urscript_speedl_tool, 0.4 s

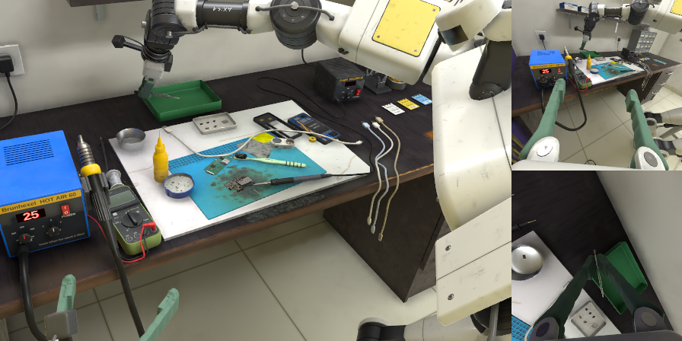R -250 661 1201, -27 89 37, -7 -40 91, 1. L -139 546 426, 5 21 98, 100 5 -6, 124. Camera 1517, 5 60 80, 100 -8 0

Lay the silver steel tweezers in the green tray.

speedl(in_tool([-0.129, 0.122, 0.100, -0.41, -0.22, -0.24]), a=5) # right
rq_move(255) # right
speedl(in_tool([0.000, 0.000, 0.000, 0.00, 0.00, 0.00]), a=5) # left
rq_move(0) # left
